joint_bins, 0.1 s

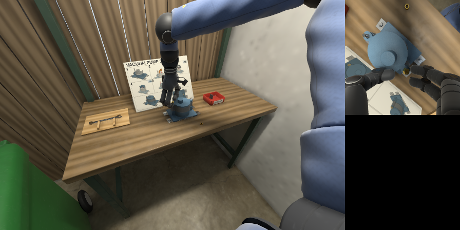R joints 129 31 -119 114 -73 22 30, 707 -149 93, 8 -6 -100, -74 66 -10, 31, tips 0 -28 159, 15 26 160, -15 26 160. Torso joints 497. Base. Head -13 39. Camera 139 -23 474, 76 -17 -63, -22 -98 0

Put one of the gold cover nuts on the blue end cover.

128 128 128 128 128 128 128 53 128 128 128 128 128 128 128 128 128 128 128 128 128 128 128
